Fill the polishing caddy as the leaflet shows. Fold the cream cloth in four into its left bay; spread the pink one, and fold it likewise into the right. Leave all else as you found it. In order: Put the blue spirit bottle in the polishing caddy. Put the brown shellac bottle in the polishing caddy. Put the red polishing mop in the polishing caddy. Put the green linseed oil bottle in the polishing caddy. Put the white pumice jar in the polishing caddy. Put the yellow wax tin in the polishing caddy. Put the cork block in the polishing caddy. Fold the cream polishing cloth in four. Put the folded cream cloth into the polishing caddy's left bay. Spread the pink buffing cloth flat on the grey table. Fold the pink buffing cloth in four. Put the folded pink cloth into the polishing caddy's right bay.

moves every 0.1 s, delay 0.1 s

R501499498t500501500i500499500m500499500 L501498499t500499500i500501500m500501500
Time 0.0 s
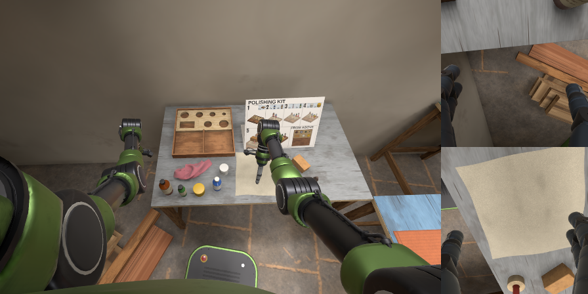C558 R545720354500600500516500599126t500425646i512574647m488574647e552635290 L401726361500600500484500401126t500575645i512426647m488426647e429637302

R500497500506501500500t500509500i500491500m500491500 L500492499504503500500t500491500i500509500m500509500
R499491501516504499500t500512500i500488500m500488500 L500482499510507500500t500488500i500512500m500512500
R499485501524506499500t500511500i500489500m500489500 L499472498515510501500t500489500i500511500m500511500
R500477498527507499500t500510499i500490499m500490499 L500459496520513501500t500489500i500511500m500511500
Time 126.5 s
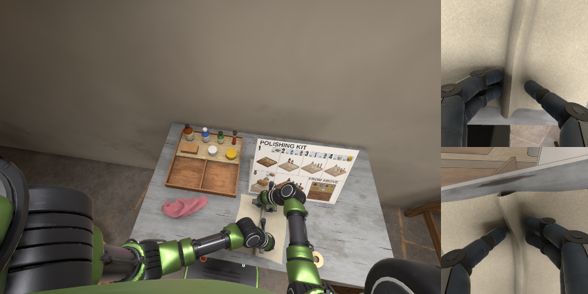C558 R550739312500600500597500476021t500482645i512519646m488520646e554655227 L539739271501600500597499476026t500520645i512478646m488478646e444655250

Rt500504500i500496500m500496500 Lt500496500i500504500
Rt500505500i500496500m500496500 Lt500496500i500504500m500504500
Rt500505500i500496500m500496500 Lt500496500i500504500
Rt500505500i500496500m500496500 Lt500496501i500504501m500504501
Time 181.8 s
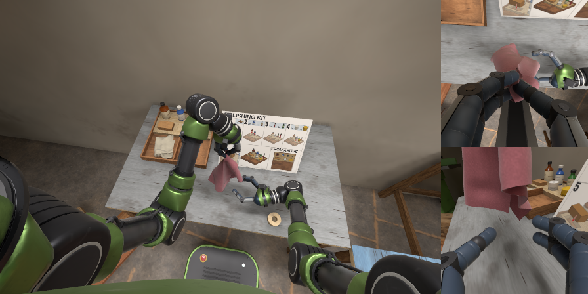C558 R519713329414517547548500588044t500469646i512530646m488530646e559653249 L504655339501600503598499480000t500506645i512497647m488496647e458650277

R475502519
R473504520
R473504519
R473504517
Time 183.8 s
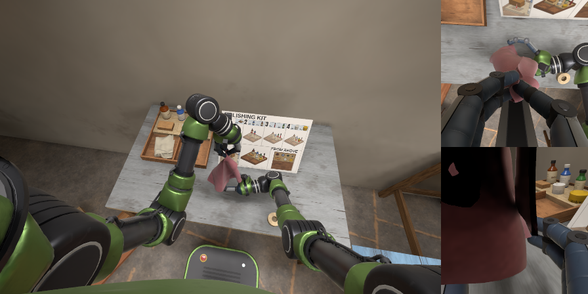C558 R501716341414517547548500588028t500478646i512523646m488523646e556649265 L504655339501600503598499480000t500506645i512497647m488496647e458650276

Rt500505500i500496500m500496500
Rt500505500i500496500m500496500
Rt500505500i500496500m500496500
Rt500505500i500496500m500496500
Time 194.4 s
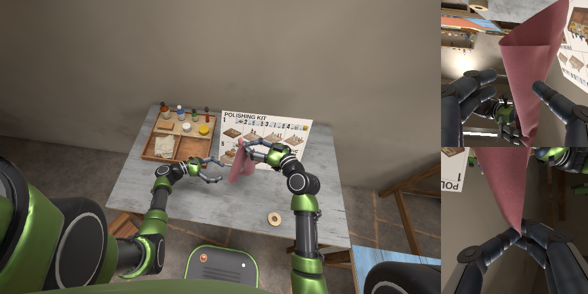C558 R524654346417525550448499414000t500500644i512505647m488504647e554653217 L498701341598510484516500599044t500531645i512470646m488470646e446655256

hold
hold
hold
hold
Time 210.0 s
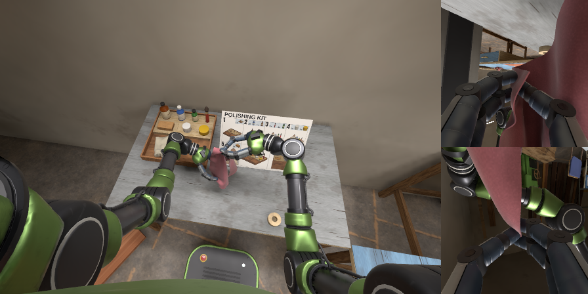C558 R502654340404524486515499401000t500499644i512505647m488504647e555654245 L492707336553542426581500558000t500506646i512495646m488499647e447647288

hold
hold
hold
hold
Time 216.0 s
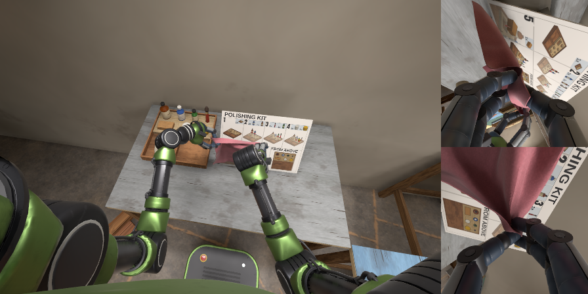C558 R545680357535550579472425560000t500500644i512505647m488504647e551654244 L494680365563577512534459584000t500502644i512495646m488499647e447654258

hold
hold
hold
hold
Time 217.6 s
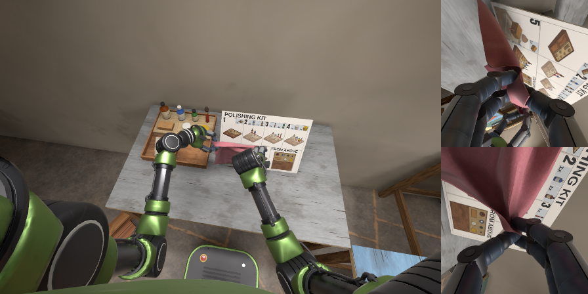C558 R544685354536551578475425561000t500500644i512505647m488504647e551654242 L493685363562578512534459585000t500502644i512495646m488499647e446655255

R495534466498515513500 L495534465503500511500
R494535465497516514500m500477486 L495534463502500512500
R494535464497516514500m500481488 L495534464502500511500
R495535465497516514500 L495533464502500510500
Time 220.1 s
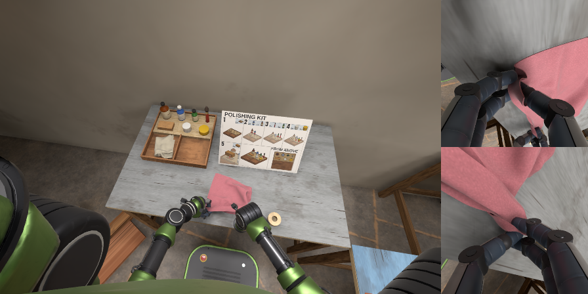C558 R535737300542583536567445549000t500502643i512505647m488497644e564653218 L484737308538591513545469584000t500502644i512495646m488499647e436647214

R501497499t500482501i500511499m500518502 L500496501t500514501i500489500m500485499
R501497500t500477502i500518500m500521502 L500496501t500522502i500483500m500480499
R501497500t500471504i500521501m500522503 L500496501t500524503i500481501m500478500
R499495500t500486504i500507501m500510503 L500494500t500507501i500495501m500494500
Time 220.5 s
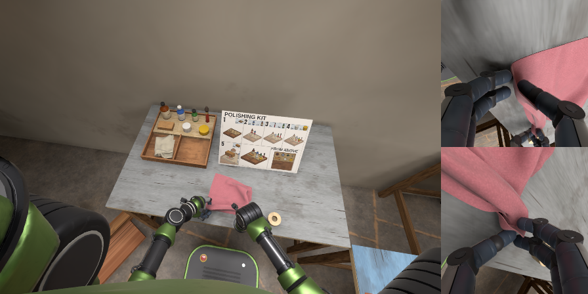C558 R535736300542583536567445549008t500488643i512515646m488510644e564653217 L484736308538591513545469584015t500516645i512484646m488485646e436647214

R496488496t500492501i500506500m500509501 L496486499500501500500t500505500i500495500m500494500
R493481493500501501500t500496501m500507501 L492478498500502501500t500504500i500496500m500496500
R497477492498506506500t500497500i500504500 L488474498499508506500t500509500i500491500m500491500
R503476494495512512500t500497500i500504500m500506500 L486473500499515513500i500492500
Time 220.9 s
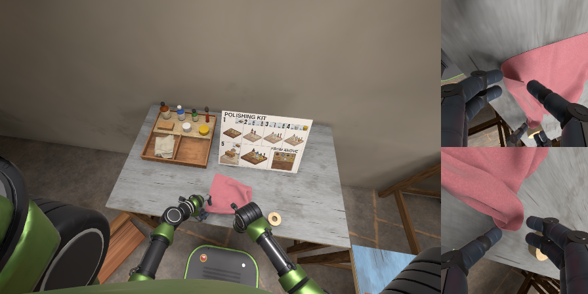C558 R534731299542584536568445549031t500475646i512523646m488522646e565653216 L483731308538592513547469583032t500526646i512477646m488476646e437646212

R512479498492517517500t500495500i500506500m500507500 L485477503498521519500
R518483502490520520500t500495500 L485481505498525522500
R523486503489522522500 L486485507497525522500
R524487504490522522500 L488487506497523520500
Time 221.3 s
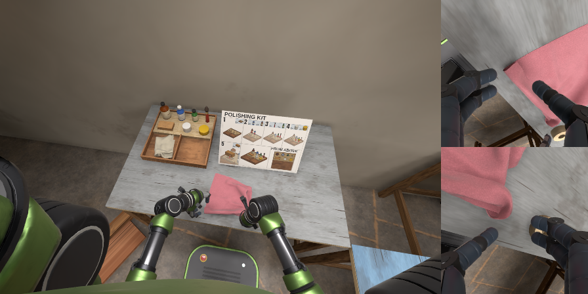C558 R538725298529594519586466537042t500470646i512529646m488529647e562652212 L477723309519598504572484568044t500531646i512470646m488471646e439646213

R522489504490521521500 L491491505498517515500
R520490503491519518500 L494494502499511510500
R515493502493514514500 L497496500499506506500
R510495500496509509500
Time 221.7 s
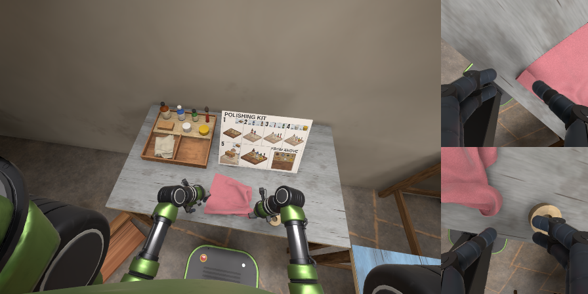C558 R545721298506600503598493516043t500469646i512530646m488530647e554653213 L474720310501600500585499552044t500531646i512470646m488470646e438649218

R505497500498505505500 L500499500500501501500
hold
hold
hold
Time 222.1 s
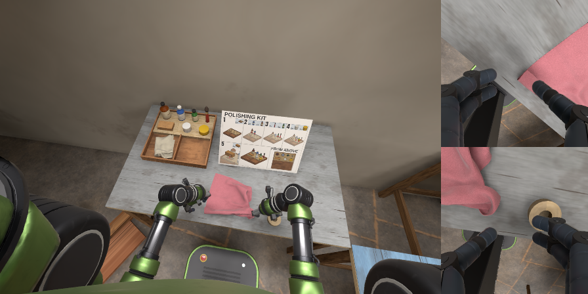C558 R547720299500600500600500510044t500469646i512530646m488530647e552653215 L473720310500600500586500551044t500531646i512470646m488470646e438649219

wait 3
L500500499
hold
hold
L502501502501505502500t500499500
L503501504502510505500t500490498i500507499m500507499
L506501507503519509500t500496500i500503500m500503500
L507502510505525513500t500491498i500507499m500507499
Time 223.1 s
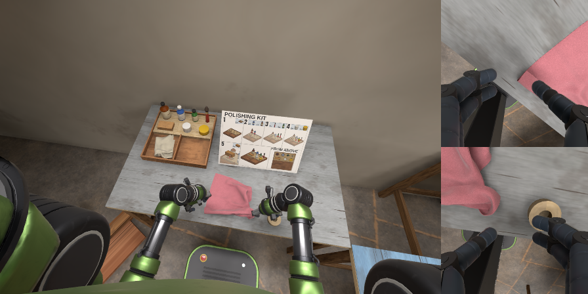C558 R547720299500600500600500510044t500469646i512530646m488530647e552653216 L474720311497600501588502547041t500529645i512471646m488471646e438649220

L509502512506530515500t500482494i500515496m500515496
L510502512506532516500t500502501i500500501m500500501
L510502512505533516500t500507502
L510503512505534516500m500492502
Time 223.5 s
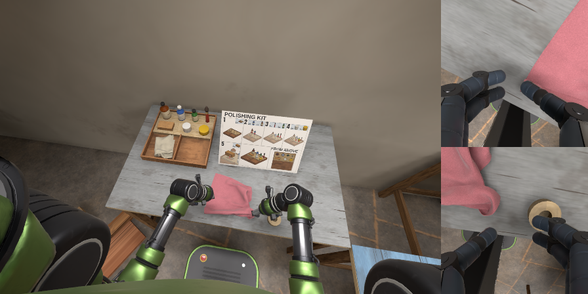C558 R547720299500600500600500510044t500469646i512530646m488530647e552653215 L476721315482598511597516515016t500515642i512482644m488482644e436651228

L509503513504535515500
L509503513503535515500m500498500
L509502513502535514500
L509502513501535513500
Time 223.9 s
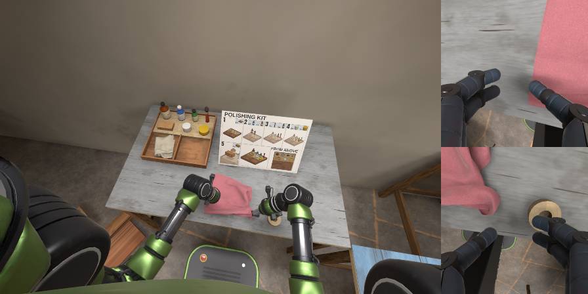C558 R547720299500600500600500510044t500469646i512530646m488530647e552653215 L479722320471592526591535476035t500527645i512474647m488475646e437653235

L509502513500536512500
L509503513499536511500
L508503514498536511500
L508502514496536511500
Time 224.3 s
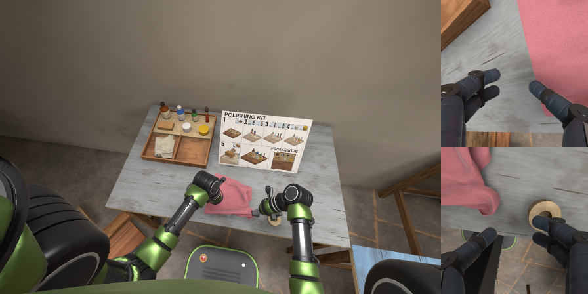C558 R547720299500600500600500510044t500469646i512530646m488530647e552653215 L483723325472587540566548441035t500527645i512474647m488474647e440654242

L508502514495536510500
L508502514494536509500
L508502514492536509500
L509502515491536508500
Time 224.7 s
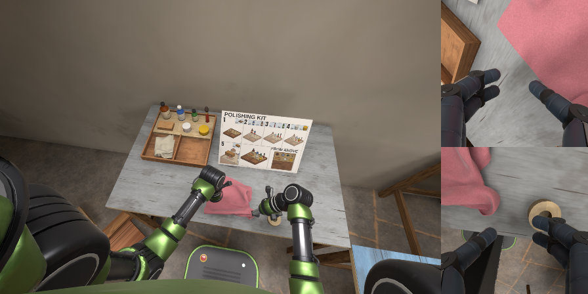C558 R547720299500600500600500510044t500469646i512530646m488530647e552653215 L486724331480587546527550418035t500527645i512474647m488474647e444655249

L509502516490536508500
R498500499 L508502516488535508500
R487502501502500499500 L508502516487535507500
R474505504503501499500 L508501516486534506500
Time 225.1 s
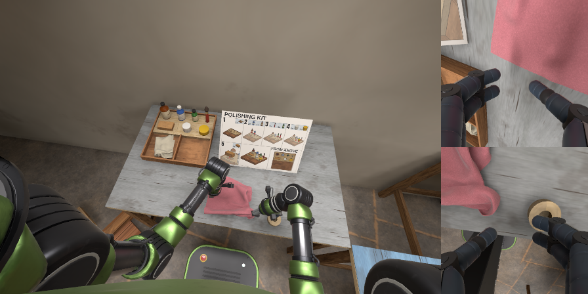C558 R546720299500600500600500510044t500469646i512530646m488530647e552653215 L489725337491590542484540410036t500527645i512474647m488474647e450654258

R456508507506501498500 L509501516486534505500
R442510510508502498500 L509502517486534505500
R433511512509501498500 L509503518485534505500
R429511513509501499500 L509505518484533506500
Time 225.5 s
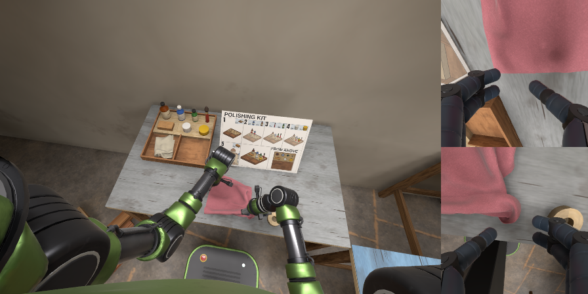C558 R534723301503600506600496509044t500469646i512530646m488530647e556653214 L492726342500596527445523420036t500527645i512474647m488474647e457652269

R430512513509501499500 L509513518484526506500
R433512511509502500500 L508521516486519506500
R441512510507501500500 L505525511491510504500
R450512507 L502524505
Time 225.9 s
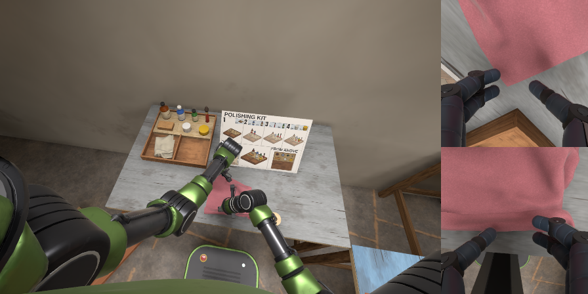C558 R510727306507598516599492506044t500469646i512530646m488530647e560654222 L495731348499600508420504440036t500527645i512474647m488474647e467646285

R458513506502500501500 L499519500
R464513504 L499513498500500500500
R474515503 L499507498
R485515501
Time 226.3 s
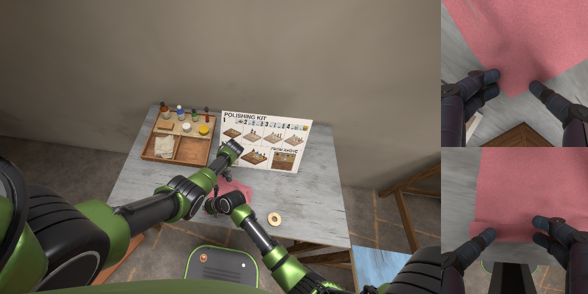C558 R494732309507598520600492505044t500469646i512530646m488530647e556655231 L496738350498600505418501443036t500527645i512474647m488474647e472641292

R494515501
R498512500
hold
Li500499500
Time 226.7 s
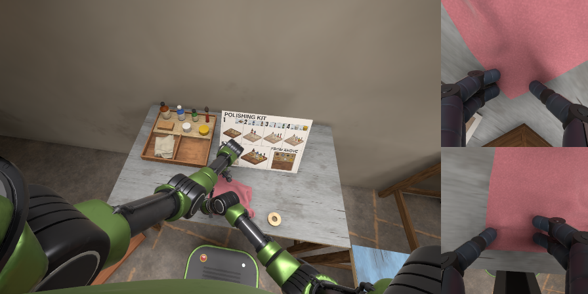C558 R490737310506598520600492505044t500469646i512530646m488530647e554655234 L496738350498600505418501443036t500527645i512474646m488474647e472640293

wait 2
Lt500496500i500504500m500505500
hold
Lt500496500m500505500
Lt500496500i500504500m500505500
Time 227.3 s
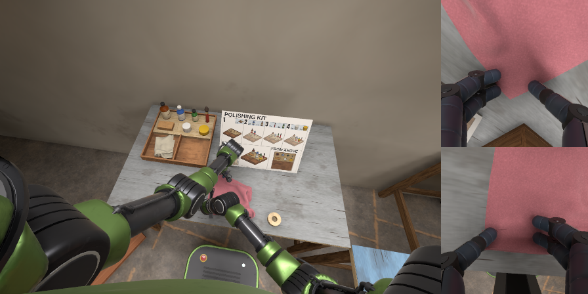C558 R490738310506598520600493506043t500469645i512530646m488530647e554655234 L496738350498600505418501443031t500525645i512476646m488477647e472640293

Rt500499500 Lt500496500m500505500
Li500503501m500505500
Lt500496501i500503501m500505500
Li500503501m500505500
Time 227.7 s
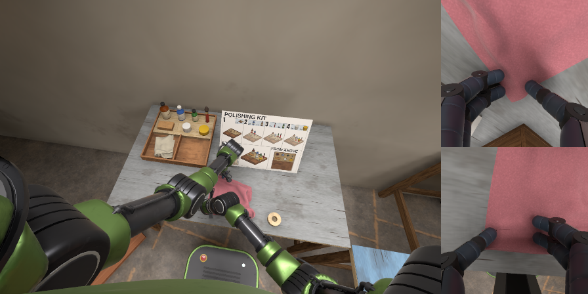C558 R490738310506598520600493506044t500469645i512530646m488530647e554655234 L496738350497600505418501443023t500521645i512479646m488483647e472640293

Lt500496500i500504500m500505500
Lt500495500i500505500m500505500
Lt500494500i500505500m500505500
Li500504500m500505500
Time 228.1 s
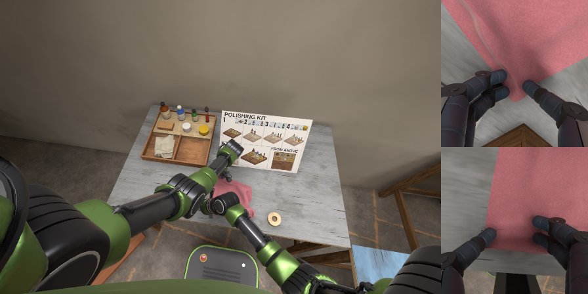C558 R490738310506598520600493506044t500469645i512530646m488530647e554655235 L496738350497600505418500443016t500518646i512483646m488488647e472640293

Lt500495500i500504500m500505500
Lt500495500i500504500m500505500
Lt500495500i500504501m500505500
Rt500501500 Lt500495500i500504501m500506500
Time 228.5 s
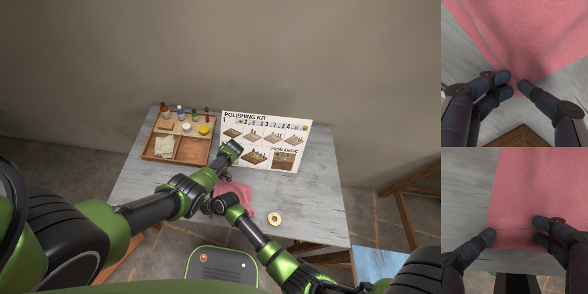C558 R490738310506598520600493506044t500469645i512530646m488530647e554655234 L496738350497600505418500443005t500512645i512488646m488493647e472640293

Lt500495500i500504500m500505500
Lt500495500i500505500
Lt500499500i500505500
Lt500500499i500505500
